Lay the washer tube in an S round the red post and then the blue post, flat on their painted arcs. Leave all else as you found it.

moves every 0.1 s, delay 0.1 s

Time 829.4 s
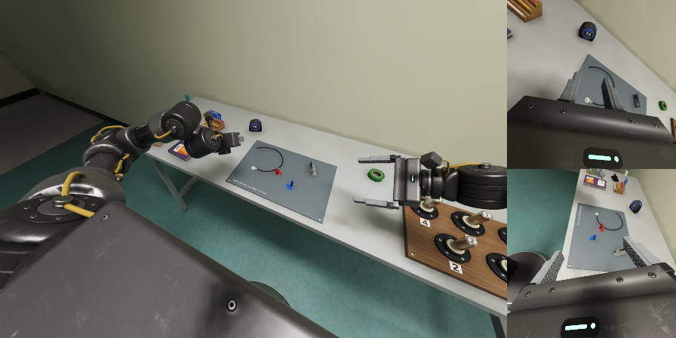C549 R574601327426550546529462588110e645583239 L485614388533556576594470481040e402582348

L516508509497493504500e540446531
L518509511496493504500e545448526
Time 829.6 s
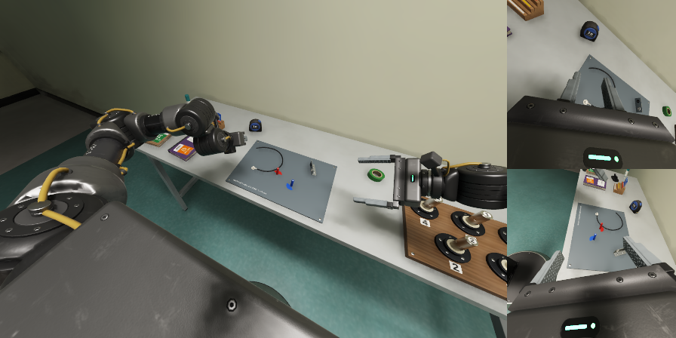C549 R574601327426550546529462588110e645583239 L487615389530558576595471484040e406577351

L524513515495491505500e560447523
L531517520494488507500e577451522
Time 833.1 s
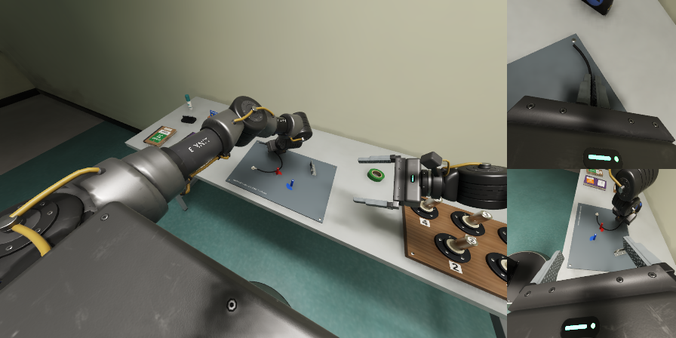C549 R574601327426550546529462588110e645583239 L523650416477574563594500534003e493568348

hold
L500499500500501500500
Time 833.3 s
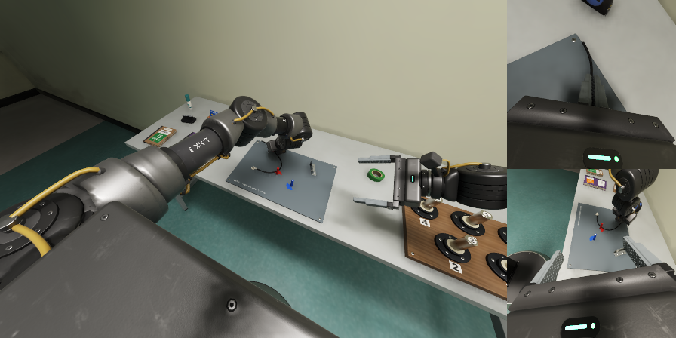C549 R574601327426550546529462588110e645583239 L523650416477574563594500534003e493568348

L502495499500502500500
L505487496500504500500
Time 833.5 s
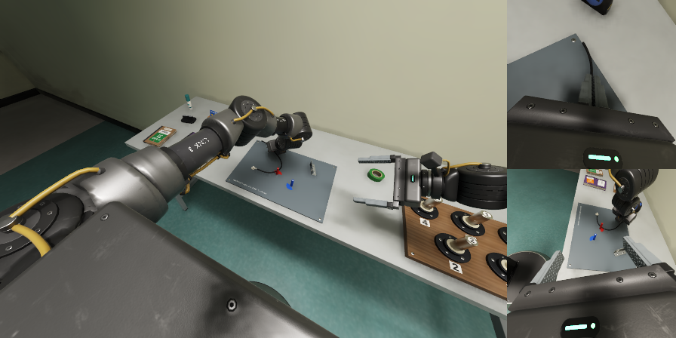C549 R574601327426550546529462588110e645583239 L523650416477574563594500534003e493567348

L509478493500507499500
L509477493500507500500
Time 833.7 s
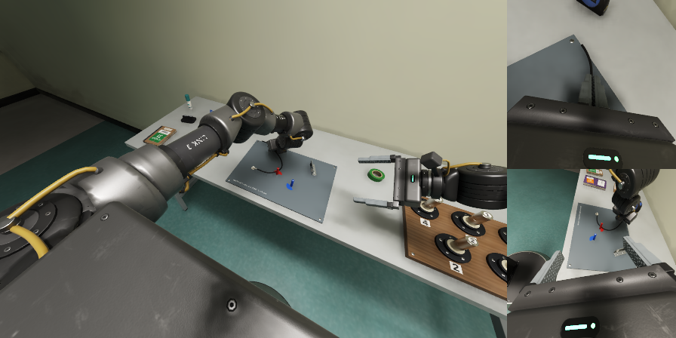C549 R574601327426550546529462588110e645583239 L525646415480574564596500529003e490563350

L506482495500506500500
L503490497
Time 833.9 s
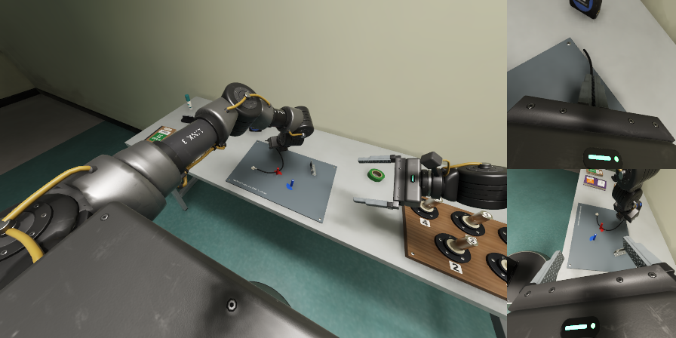C549 R574601327426550546529462588110e645583239 L526643414483574565597500526003e489561351

hold
hold
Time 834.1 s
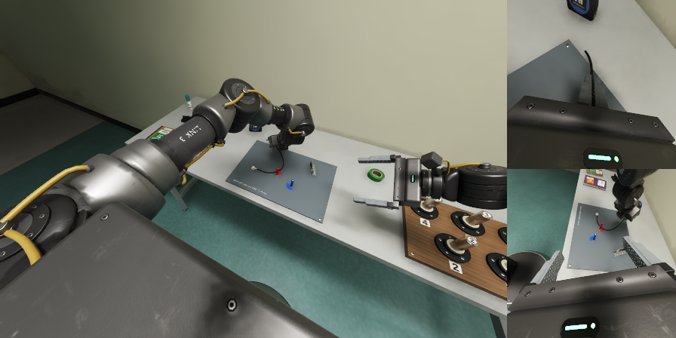C549 R574601327426550546529462588110e645583239 L526641414484574565597500524003e488558351

hold
L503499497499502500500
L507496494499504500500
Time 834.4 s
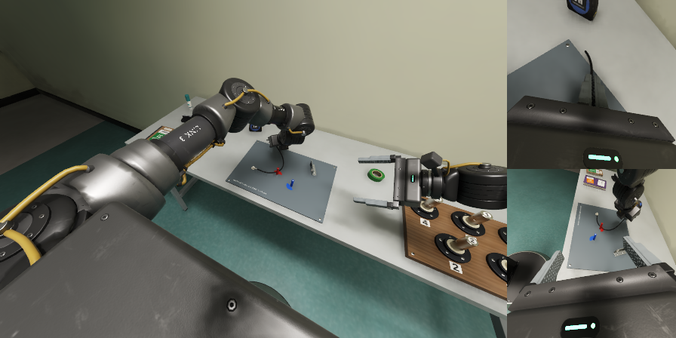C549 R574601327426550546529462588110e645583239 L526641414484574565597500524003e488558351

L515491487499509500500
L522486481500513500500
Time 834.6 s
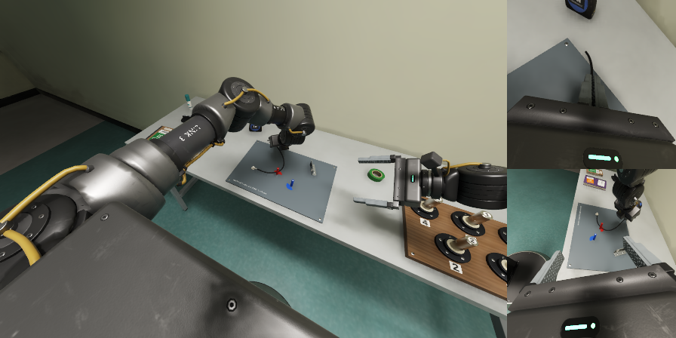C549 R574601327426550546529462588110e645583239 L528641412486575565598500521003e488557352

L528482474500517500500
L531480470499520500500e495475501
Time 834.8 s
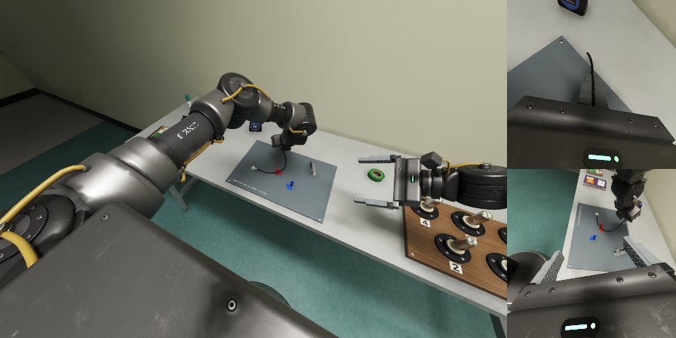C549 R574601327426550546529462588110e645583239 L533638408492575566599500512003e487553352

L532479469499521500500e496474500
L532479467499521500500
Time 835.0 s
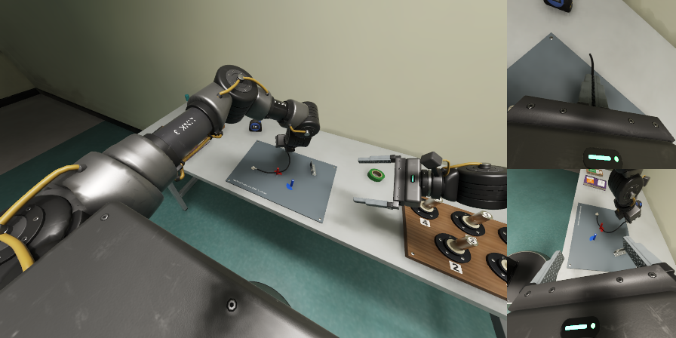C549 R574601327426550546529462588110e645583239 L537635404498575566600500502003e487551352

L528482465499521500500
L525485461498521500500
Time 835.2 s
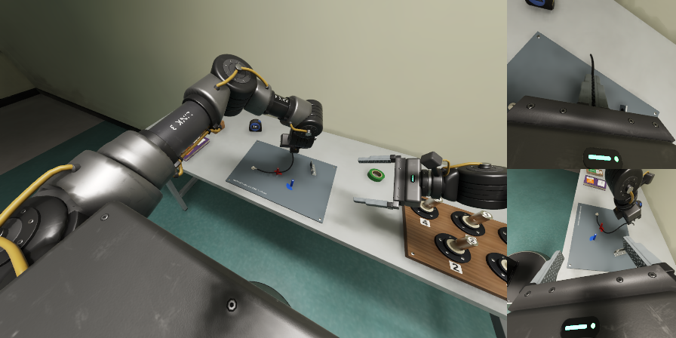C549 R574601327426550546529462588110e645583239 L545630396510575565599500485003e486544352

L519488459498520500500
L515490455499520500500
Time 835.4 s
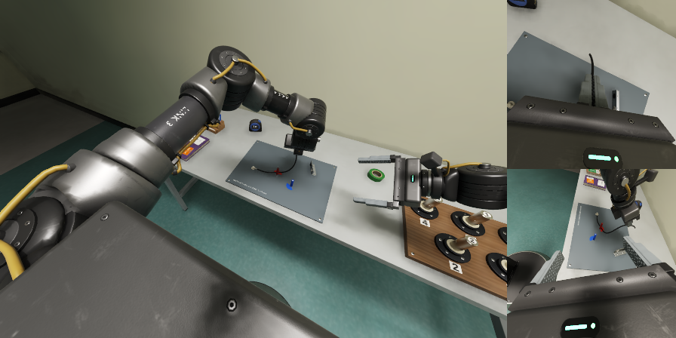C549 R574601327426550546529462588110e645583239 L549627389518576562596500471003e484541352

L508492454499521500500
L501495453499521500500e486488504
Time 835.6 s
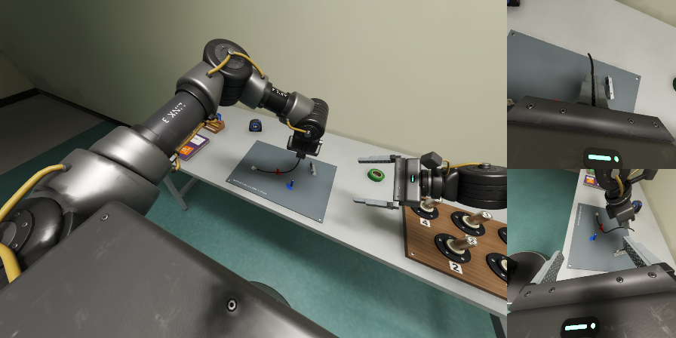C549 R574601327426550546529462588110e645583239 L552626380526576559591500459003e483539353

L493498454499521500500e483488505
L487501454499520501500e480491506
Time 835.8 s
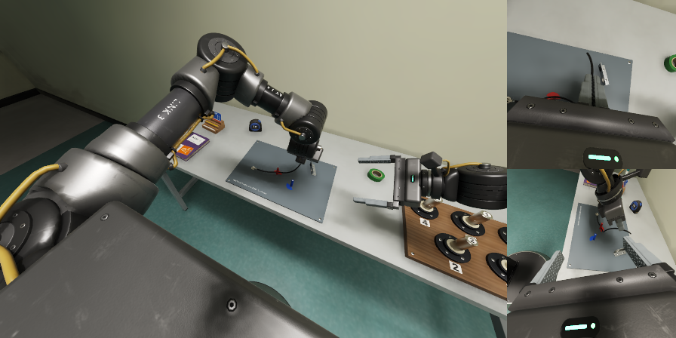C549 R574601327426549546529462588110e645583239 L552625371534577554585500447003e480536353

L481503457499520501500e474497509
L477505461499520501500e469503511
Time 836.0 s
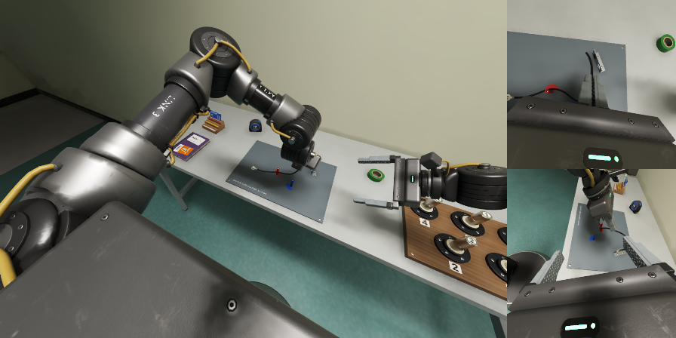C549 R574601327426550546529462588110e645583239 L549625363541577549577500436003e475535355

L477513465499521501500e465512513
L480521468499521501500e466522513
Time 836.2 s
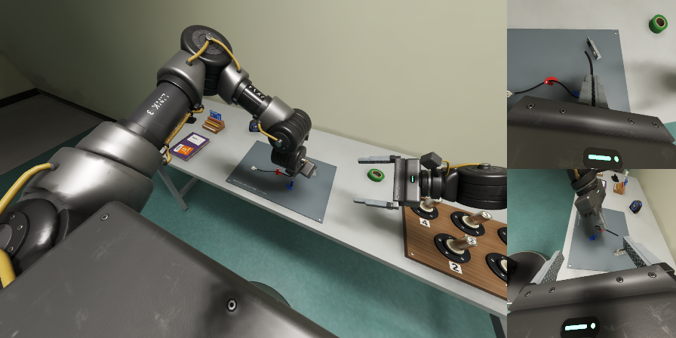C549 R574601327426549546529462588110e645583239 L545626356546577543568500427003e469537357

L488530473499521501500e470535513
L497536479499520501500e473541510
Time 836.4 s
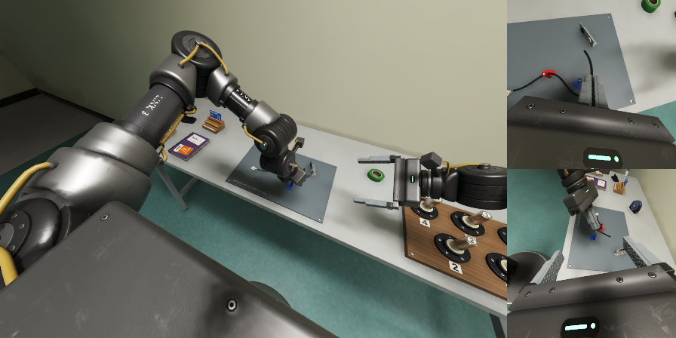C549 R574601327426550546529462588110e645583239 L542629351550578538560501420003e466539358

L508539486499520500500e479544508
L516537493499519500500e488539504
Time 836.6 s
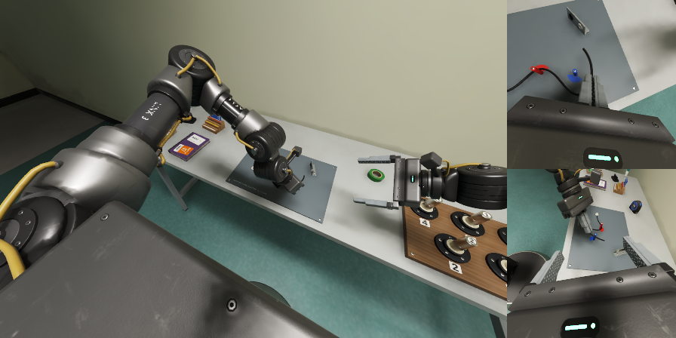C549 R574601327426550546529462588110e645583239 L541637346555579529546501411003e460550361

L521531497499516500500e499530501
L522524498499512500500
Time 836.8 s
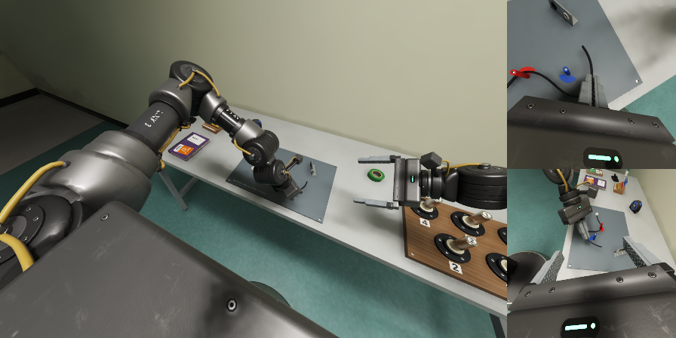C549 R574601327426550546529462588110e645583239 L544644345558579521535500406003e459557361

L521516498500507500500
L517509498
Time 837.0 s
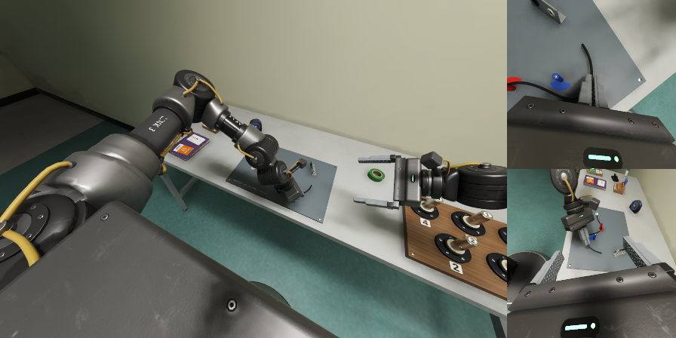C549 R574601327426550546529462588110e645583239 L548647344559579518529500404003e460558361

L511504498
L507501499500500500500
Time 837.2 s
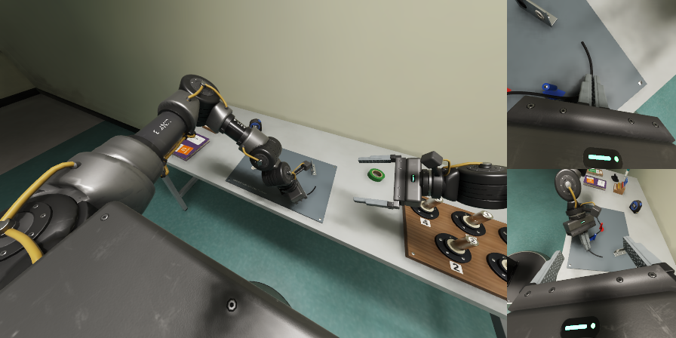C549 R574601327426550546529462588110e645583239 L551649344559579516526500404003e463560360

hold
hold
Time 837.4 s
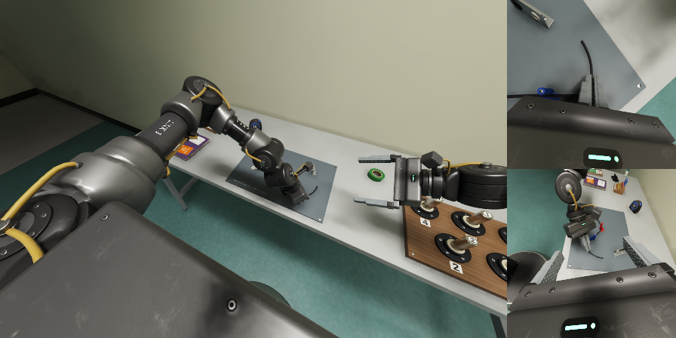C549 R574601327426550546529462588110e645583239 L553650344559579516526500404003e464560360

hold
L500500500500500500537
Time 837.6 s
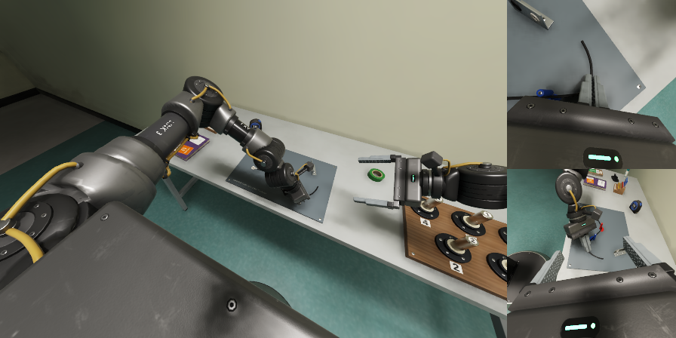C549 R574601327426550546529462588110e645583239 L553650344559579516526500404003e465560360

hold
hold
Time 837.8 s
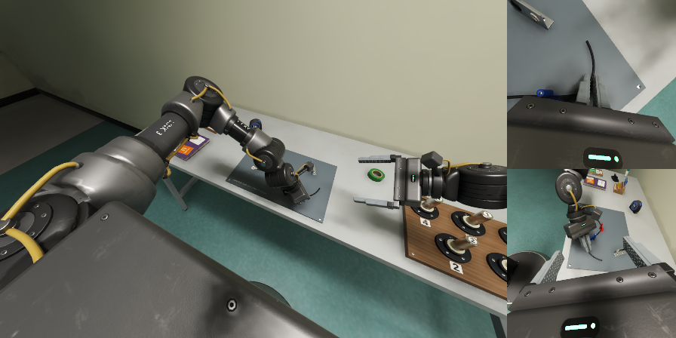C549 R574601327426550546529462588110e645583239 L553650344559579516526500404022e465560360

hold
hold
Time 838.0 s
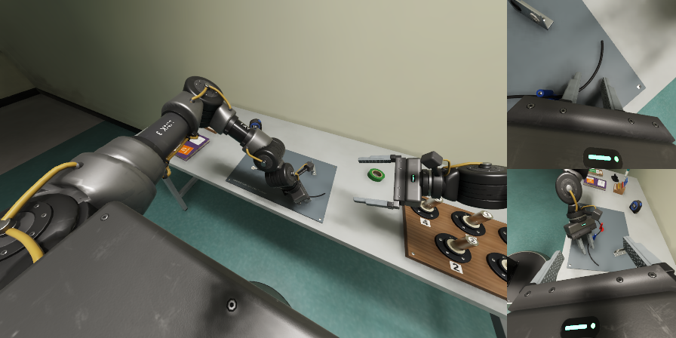C549 R574601327426550546529462588110e645583239 L553650344559579516526500404040e465561360

hold
L500498500
L500494500
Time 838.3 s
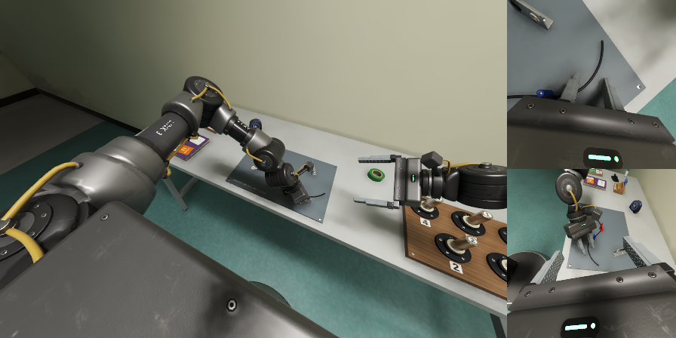C549 R574601327426550546529462588110e645583239 L553650344559579516526500404040e465561360

L500485500
L500474499
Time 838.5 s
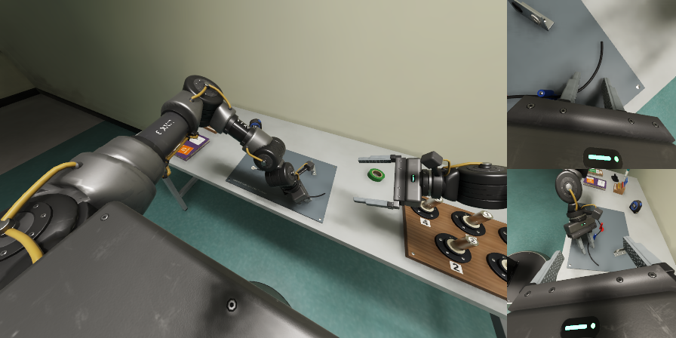C549 R574601327426550546529462588110e645583239 L553648344559579516526500404040e464559360

L495463497500499499500
L487456493500497499500e492463501
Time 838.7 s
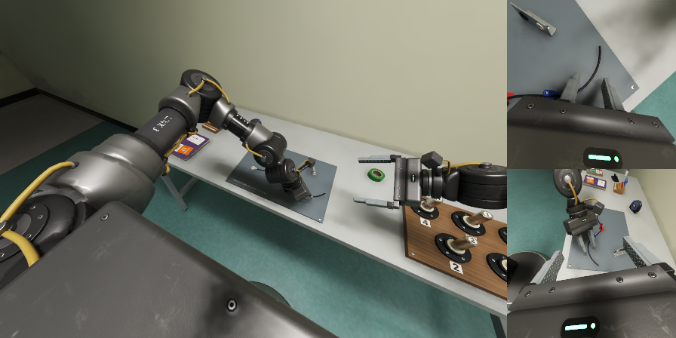C549 R574601327426550546529462588110e645583239 L553641343560579516527500404040e464554360

L478452490500496499500e488455499
L472451487501495499500e487453497
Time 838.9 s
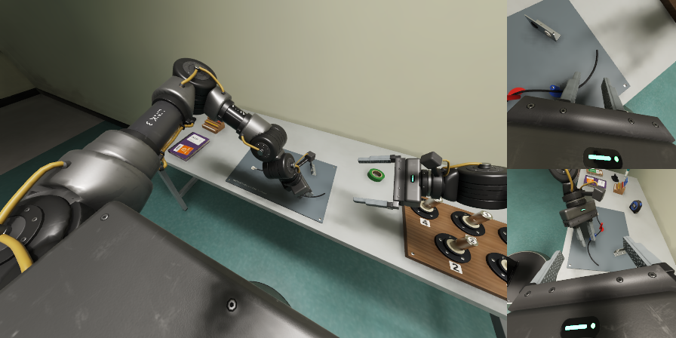C549 R574601327426550546529462588110e645583239 L549633342560578518529500404040e461547360

L469453486501495499500e485455495
L471455486500495499500e486456493
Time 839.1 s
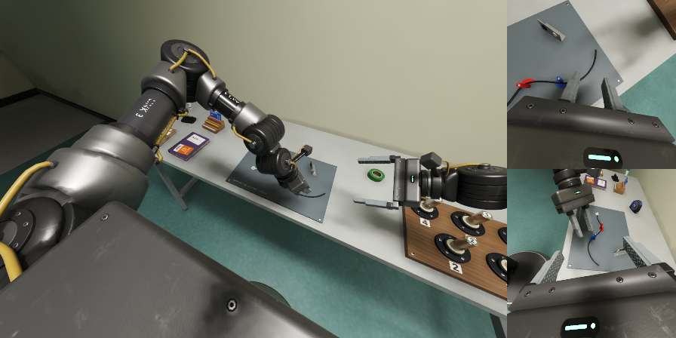C549 R574601327426550546529462588110e645583239 L543623339560577521532500405040e458538360

L477465489500496499500e491463492
L485477493
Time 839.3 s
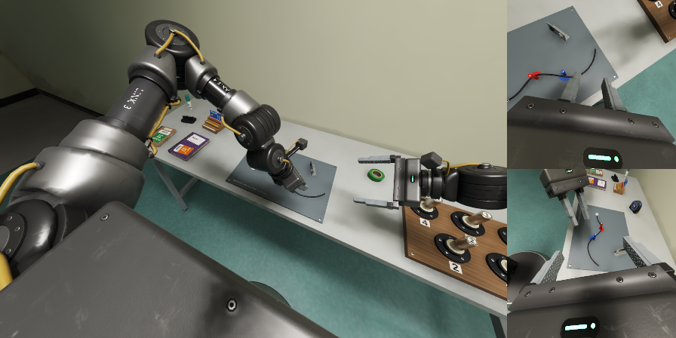C549 R574601327426550546529462588110e645583239 L538616337560577522535500406040e456530358

L492488497500499500500
L497495499
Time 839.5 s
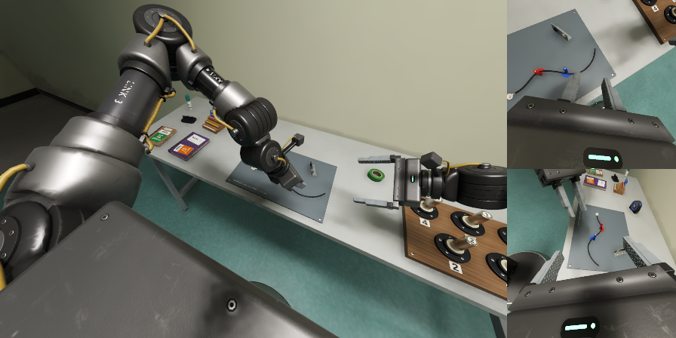C549 R574601327426550546529462588110e645583239 L537613336560577523536500407040e455527358

hold
hold
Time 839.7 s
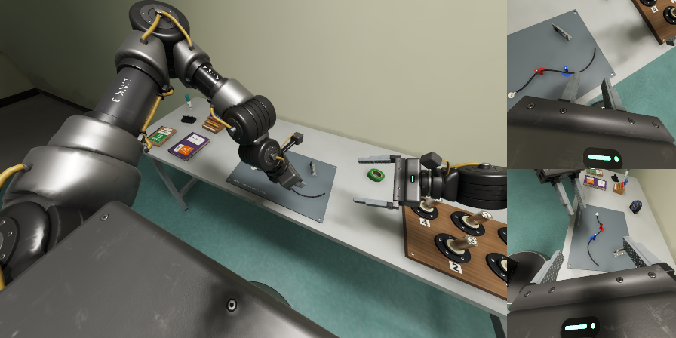C549 R574601327426550546529462588110e645583239 L536613336560577523536500407040e455527357

hold
hold
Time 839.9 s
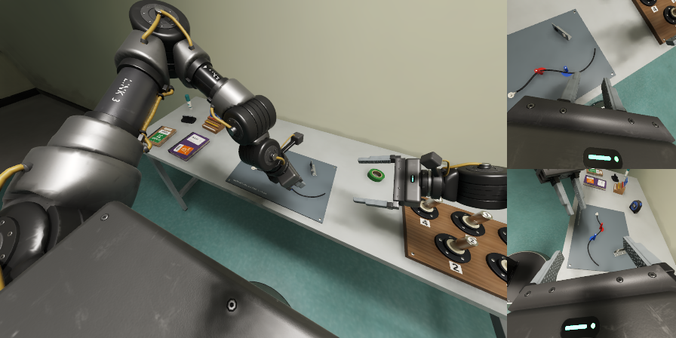C549 R574601327426550546529462588110e645583239 L536613336560577523536500407040e455527357

hold
hold
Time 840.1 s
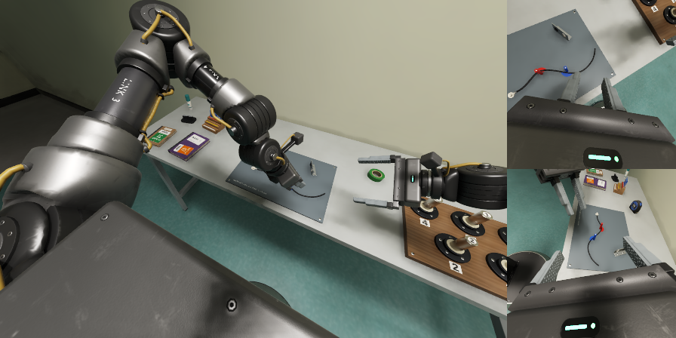C549 R574601327426550546529462588110e645583239 L536613336560577523536500407040e455527357

hold
hold
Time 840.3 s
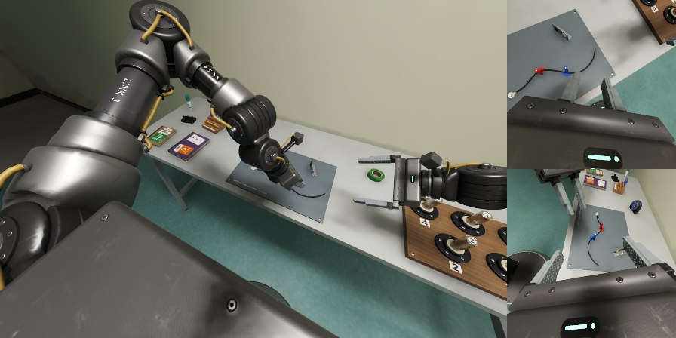C549 R574601327426550546529462588110e645583239 L536613336560577523536500407040e455527357

done
